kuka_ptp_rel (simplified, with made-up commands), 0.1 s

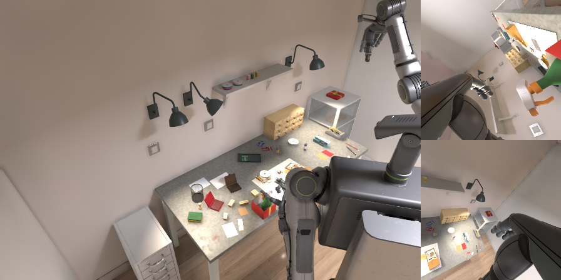R joints 120 7 37 13 -115 27, 712 39 1568, 0 0 -100, 100 0 0, 114, tips 18 -13 147, 25 124 148, 5 125 149, -15 125 145, -33 123 122. L joints -37 -5 125 -165 -11 75, 388 389 924, 59 80 13, -79 60 -14, 95, tips 18 1 148, 28 -112 149, 8 -112 149, -12 -48 79, -26 -46 71. Torso joints 780. Camera -691 344 2020, 76 27 -59, 29 -96 -6

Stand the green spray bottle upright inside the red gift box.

END
